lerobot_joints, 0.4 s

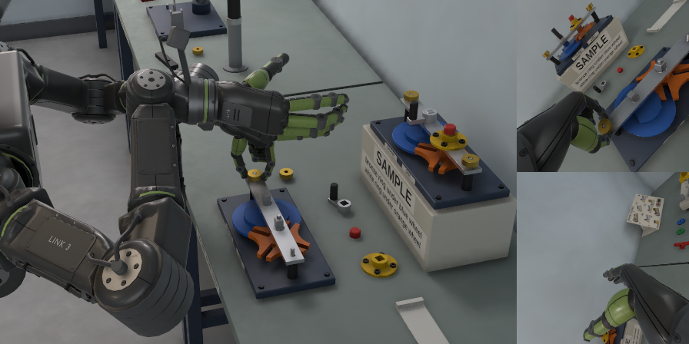R joints 102 61 -69 137 -147 93 -5, 489 -224 482, 90 44 4, 43 -88 -21, 96, tips 15 -12 123, 21 106 124, 4 106 125, -13 107 122, -28 104 102. L joints 42 39 -40 112 39 -82 32, 509 168 81, 0 0 -100, -97 25 -1, 12, tips 11 -27 125, 21 -65 125, 7 -45 70, -10 -41 62, -22 -41 56. Torso joints 410. Base. Camera 143 -1241 1027, 22 81 -54, 96 -26 -1
{"right_j1.pos": 102.4, "right_j2.pos": 60.7, "right_j3.pos": -69.0, "right_j4.pos": 136.7, "right_j5.pos": -146.8, "right_j6.pos": 93.1, "right_j7.pos": -5.2, "right_grip.pos": 100, "right_thumb_x.pos": 14.9, "right_thumb_y.pos": -12.0, "right_thumb_z.pos": 123.1, "right_index_x.pos": 21.1, "right_index_y.pos": 105.6, "right_index_z.pos": 124.2, "right_middle_x.pos": 3.9, "right_middle_y.pos": 106.3, "right_middle_z.pos": 125.3, "right_ring_x.pos": -12.5, "right_ring_y.pos": 106.7, "right_ring_z.pos": 121.6, "right_little_x.pos": -28.2, "right_little_y.pos": 104.4, "right_little_z.pos": 102.2, "left_j1.pos": 41.6, "left_j2.pos": 38.7, "left_j3.pos": -40.3, "left_j4.pos": 111.6, "left_j5.pos": 38.6, "left_j6.pos": -82.3, "left_j7.pos": 32.2, "left_grip.pos": 13, "left_thumb_x.pos": 10.6, "left_thumb_y.pos": -27.3, "left_thumb_z.pos": 124.5, "left_index_x.pos": 21.0, "left_index_y.pos": -64.7, "left_index_z.pos": 125.4, "left_middle_x.pos": 6.6, "left_middle_y.pos": -44.6, "left_middle_z.pos": 69.8, "left_ring_x.pos": -9.9, "left_ring_y.pos": -41.3, "left_ring_z.pos": 61.9, "left_little_x.pos": -21.6, "left_little_y.pos": -40.8, "left_little_z.pos": 55.7, "t1.pos": 409.9, "forward.pos": 0.0, "left.pos": 0.0, "turn_left.pos": 0.0}

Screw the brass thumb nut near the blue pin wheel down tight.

{"right_j1.pos": 102.4, "right_j2.pos": 60.6, "right_j3.pos": -69.1, "right_j4.pos": 136.5, "right_j5.pos": -146.9, "right_j6.pos": 93.0, "right_j7.pos": -5.2, "right_grip.pos": 100, "right_thumb_x.pos": 14.9, "right_thumb_y.pos": -12.0, "right_thumb_z.pos": 123.1, "right_index_x.pos": 21.1, "right_index_y.pos": 105.6, "right_index_z.pos": 124.3, "right_middle_x.pos": 3.9, "right_middle_y.pos": 106.3, "right_middle_z.pos": 125.3, "right_ring_x.pos": -12.6, "right_ring_y.pos": 106.7, "right_ring_z.pos": 121.6, "right_little_x.pos": -28.2, "right_little_y.pos": 104.3, "right_little_z.pos": 102.2, "left_j1.pos": 41.6, "left_j2.pos": 38.6, "left_j3.pos": -40.3, "left_j4.pos": 111.3, "left_j5.pos": 38.8, "left_j6.pos": -82.1, "left_j7.pos": 32.0, "left_grip.pos": 0, "left_thumb_x.pos": 8.4, "left_thumb_y.pos": -43.5, "left_thumb_z.pos": 123.9, "left_index_x.pos": 24.6, "left_index_y.pos": -48.7, "left_index_z.pos": 122.4, "left_middle_x.pos": 6.6, "left_middle_y.pos": -44.6, "left_middle_z.pos": 69.9, "left_ring_x.pos": -9.9, "left_ring_y.pos": -41.2, "left_ring_z.pos": 61.2, "left_little_x.pos": -21.4, "left_little_y.pos": -40.8, "left_little_z.pos": 55.7, "t1.pos": 409.8, "forward.pos": 0.0, "left.pos": 0.0, "turn_left.pos": 0.0}
